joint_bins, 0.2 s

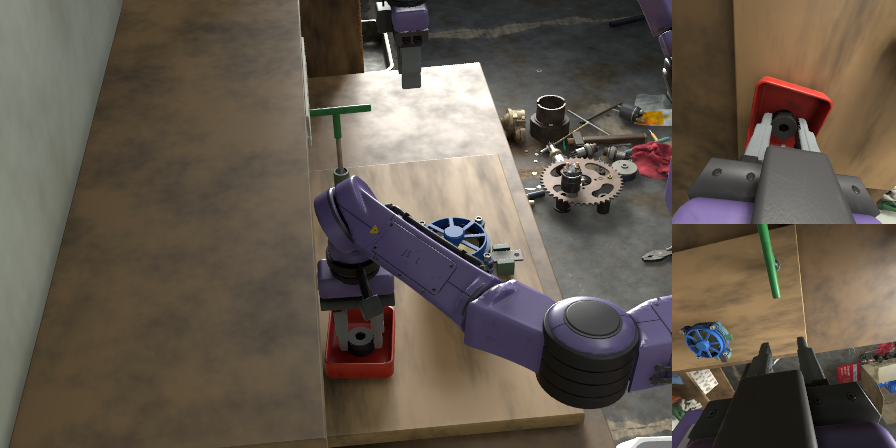R joints 159 35 27 90 -8 -103 50, 501 -294 226, 0 0 -100, 8 -100 0, 37. L joints 96 22 87 71 -49 -110 -2, 588 87 46, 0 -1 -100, -100 -5 0, 35. Torso joints 607. Base. Camera 538 1027 982, 6 -78 -62, -100 -2 -7

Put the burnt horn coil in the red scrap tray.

128 128 128 128 128 128 128 101 128 128 128 128 128 129 130 126 128 128 128 128
